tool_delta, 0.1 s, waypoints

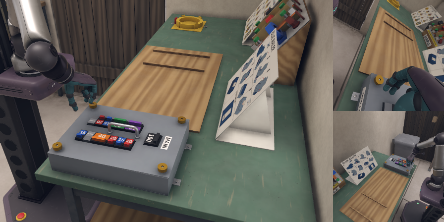R -267 542 838, 0 100 0, 55 0 83, 40, tips 15 19 125, 24 73 126, 6 74 125, -10 40 66, -21 39 59. Base. Camera 672, 0 56 83, 100 -1 0

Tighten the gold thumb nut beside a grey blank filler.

R513535504500500484495t500506499i499497499m500498499r500500500l500500500 B500500500
